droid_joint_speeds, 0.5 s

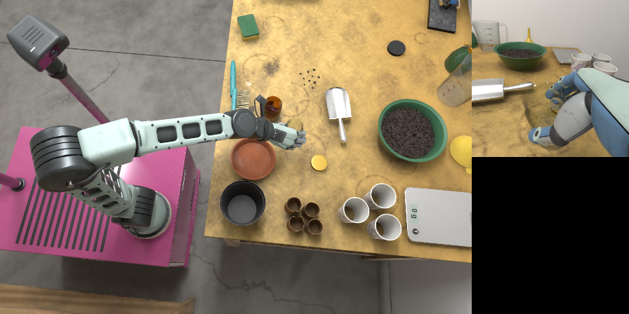R joints 0 -6 29 121 120 -18 -62, 764 181 116, 38 48 -79, 88 -45 14, 48, tips 14 10 105, 18 70 105, 3 71 105, -11 69 102, -23 64 92. Camera 625 -220 1030, -3 31 -95, 100 10 0

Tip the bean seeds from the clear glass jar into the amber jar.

[0.16, 0.01, 0.08, 0.22, -1.79, 0.24, 2.24, 0.59, 0.000, 0.000, 0.000, 0.000, 0.000, 0.000, 0.000, 0.000, 0.000, 0.000, 0.000, 0.000, 0.000, 0.000, 0.000]
